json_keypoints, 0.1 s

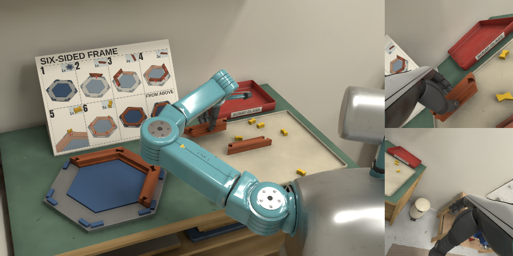R 371 -333 300, 0 0 -100, 100 0 0, 96, tips 15 -12 123, 21 106 124, 4 106 125. L 617 336 60, 0 0 -100, -92 -39 0, 23, tips 16 -28 124, 20 -66 125, 4 -66 126. Base. Camera -648 448 891, 83 -4 -56, -3 -100 3
{"right": {"points": [371.0, -333.2, 419.8, 313.0, -333.2, 299.8, 429.0, -333.1, 299.8], "thumb": [15.0, -12.0, 123.1], "index": [21.2, 105.6, 124.3], "middle": [4.0, 106.3, 125.3]}, "left": {"points": [617.7, 335.5, 179.5, 597.3, 327.2, 59.6, 637.1, 343.9, 59.5], "thumb": [15.8, -27.8, 124.5], "index": [20.4, -65.9, 125.4], "middle": [3.8, -66.0, 125.7]}, "base": [0.0, 0.0, 0.000]}

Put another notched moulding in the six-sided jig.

{"right": {"points": [370.8, -332.9, 419.8, 312.8, -333.0, 299.8, 428.8, -332.9, 299.8]}, "left": {"points": [599.7, 371.9, 195.5, 585.6, 365.1, 75.7, 610.7, 378.3, 75.4], "thumb": [18.3, -54.3, 115.4], "index": [20.0, -49.5, 120.3], "middle": [4.3, -56.2, 122.3]}, "base": [-0.2, 0.2, 0.000]}
